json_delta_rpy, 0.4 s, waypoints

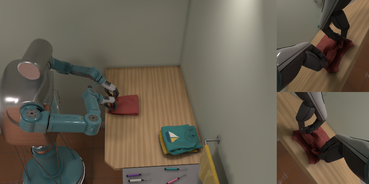R 487 84 810, 17 -3 -98, 97 18 17, 0, tips 16 43 123, 21 56 125, 4 53 124. L 502 192 811, 18 -3 -98, -88 44 -18, 0, tips 17 -41 123, 22 -57 125, 5 -55 124. Base. Camera 475 -1177 2220, 10 70 -71, 99 -13 2

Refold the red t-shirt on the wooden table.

{"right": {"position": {"x": 7.9, "y": 0.8, "z": 0.2}, "grip": 0.18, "thumb": {"thumb_x": -1.6, "thumb_y": -15.4, "thumb_z": 1.3}, "index": {"index_x": 0.1, "index_y": 9.5, "index_z": -0.3}, "middle": {"middle_x": 0.0, "middle_y": 12.2, "middle_z": 1.1}}, "left": {"position": {"x": 6.5, "y": -3.6, "z": -0.6}, "grip": 0.20, "thumb": {"thumb_x": -1.7, "thumb_y": 14.7, "thumb_z": 1.5}, "index": {"index_x": -0.7, "index_y": -9.6, "index_z": -0.3}, "middle": {"middle_x": -0.2, "middle_y": -11.7, "middle_z": 0.3}}, "base": {"forward": 0.6, "left": 0.2, "turn_left": 0.0}}
